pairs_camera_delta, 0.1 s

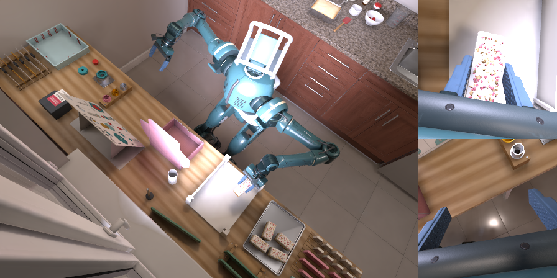R -294 -431 1390, -56 62 54, -57 -77 29, 110. L 175 237 1242, -47 63 61, -63 -73 27, 43. Base. Camera 1357, 14 -44 -89

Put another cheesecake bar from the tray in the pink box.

R: position x=+0 y=+0 z=+0 | L: position x=-48 y=-31 z=+1 rotation rx=+0.4 ry=+0.0 rz=+0.1 grip=-3 | base forward=+0 left=+0 turn_left=+0.0
